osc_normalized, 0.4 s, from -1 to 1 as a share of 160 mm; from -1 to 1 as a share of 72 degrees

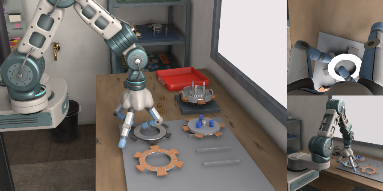R 430 -152 20, 0 0 -100, 88 -48 0, 30, tips 0 -25 127, 124 0 138, 0 25 127, -124 0 138. Base. Camera 355 -1121 582, 9 91 -41, 99 -11 -2

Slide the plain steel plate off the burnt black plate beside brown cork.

[-0.001, 0.001, -0.059, 0.000, 0.000, 0.000, 0.62, 0.000, 0.000, 0.000, 0.000, 0.000, 0.000, 0.000, 0.000, 0.000, 0.000, 0.000, 0.000, 0.000, 0.000, 0.000]
